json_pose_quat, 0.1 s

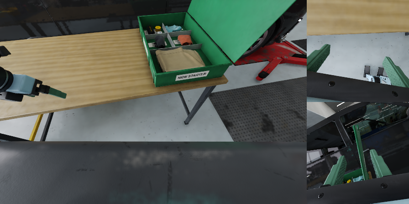R 637 -557 483, 97 15 19, 19 -96 -22, 50. L 401 395 191, 34 -2 -94, -6 -100 0, 110. Base. Head 0 58. Camera 163 0 519, 53 0 -85, 0 -100 0
{"right": {"position": [0.637, -0.557, 0.483], "rotation": [0.143, -0.635, 0.024, -0.759], "gripper": 0.050}, "left": {"position": [0.401, 0.395, 0.191], "rotation": [0.005, 0.985, -0.028, 0.172], "gripper": 0.110}, "base": [0.000, 0.000, 0.000], "head": [0.002, 1.010]}

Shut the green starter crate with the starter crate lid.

{"right": {"position": [0.662, -0.553, 0.487], "rotation": [0.145, -0.634, 0.027, -0.759], "gripper": 0.047}, "left": {"position": [0.402, 0.395, 0.191]}}
